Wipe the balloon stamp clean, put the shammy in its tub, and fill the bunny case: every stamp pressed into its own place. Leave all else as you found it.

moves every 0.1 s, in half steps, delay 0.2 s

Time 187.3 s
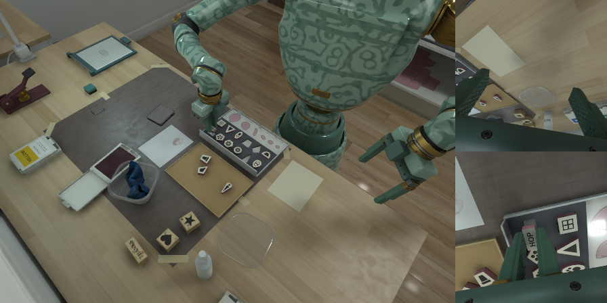C553 R491683411500600500568500574014e469636479 L585647342459591498504500400100e679605353

R500518502
R500516500498498500500
R500514500
R500514500
R500514500
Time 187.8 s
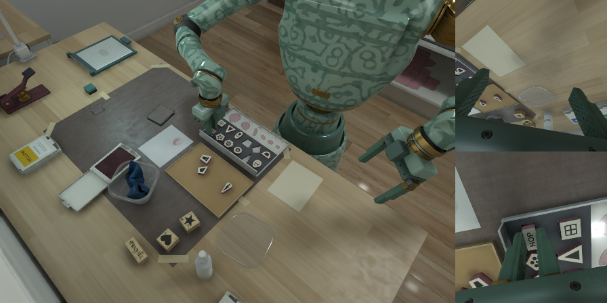C553 R491688411500600500566500575014e470639480 L585647342459591498504500400100e679605353

R500518500
R500520500
R500518502
R500510502
R500504502
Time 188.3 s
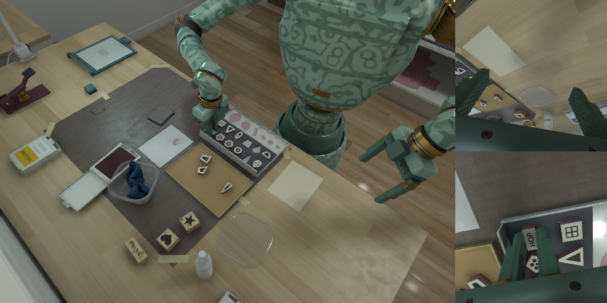C553 R491688411500600499566501575014e471639480 L585647342459591498504500400100e679605354

R500502502
hold
hold
R500502500502500500510
R500502500502500500504
hold
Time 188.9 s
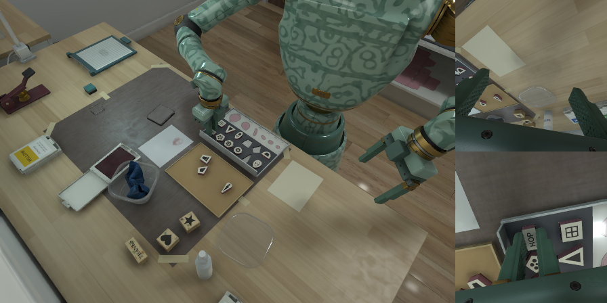C553 R491688411500600500566501575014e470639480 L585647342459591498504500400100e679605353

hold
hold
R500498502
R500492502
R500480502
R500466500500502500500
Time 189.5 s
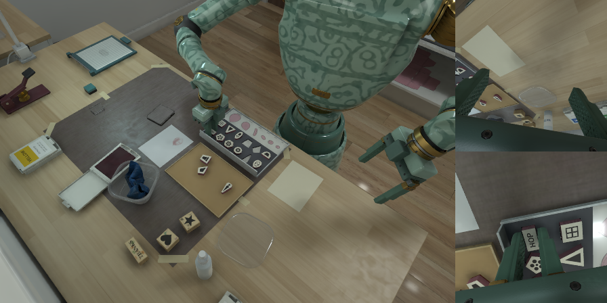C553 R491688411500600500566500575018e470639480 L585647342459591498504500400100e679605353

R498448492500510500500e486480482
R498440480500520500500
R496460460500538500500
R492486440500556500500
R488498433500566498500
